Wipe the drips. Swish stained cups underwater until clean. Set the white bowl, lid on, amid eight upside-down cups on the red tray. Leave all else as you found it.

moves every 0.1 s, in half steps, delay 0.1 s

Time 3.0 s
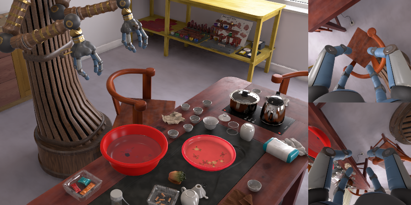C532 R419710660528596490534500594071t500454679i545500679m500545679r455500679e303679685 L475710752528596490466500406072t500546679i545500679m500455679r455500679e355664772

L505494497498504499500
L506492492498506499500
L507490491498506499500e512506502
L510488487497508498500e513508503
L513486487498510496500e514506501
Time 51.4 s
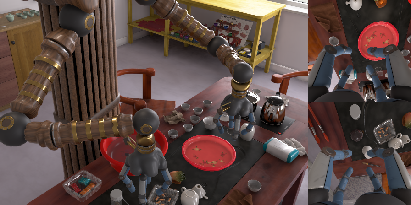C532 R495722464500600500599500488072t500454679i545500679m500545679r455500679e391663469 L588725555500600500400500508072t500546679i546500679m500454679r454500679e580668658

hold
hold
hold
hold
hold
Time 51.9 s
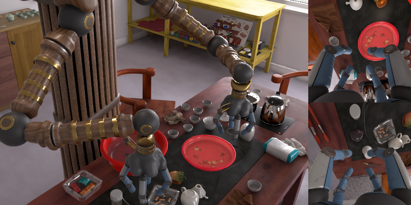C532 R495722463500600500599500488072t500454679i545500679m500545679r455500679e391663469 L588725554500600500400500508072t500546679i546500679m500454679r454500679e580668658

L503506498
R500498503 L511516487
L519530474500498500500
L528542463
L534554451
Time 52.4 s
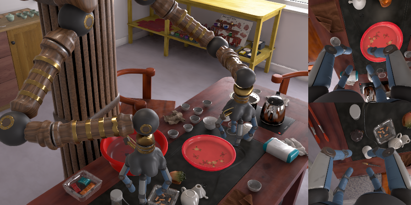C532 R495722463500600500599500488072t500454679i545500679m500545679r455500679e391663469 L591730550500600500400500507072t500546679i546500679m500454679r454500679e580668654

L539560445499498498500e497492438
L543562443499496498500e496490432
L543562443e490490428
L541564444496498498500e484492423
L541562444496498498500e481488418
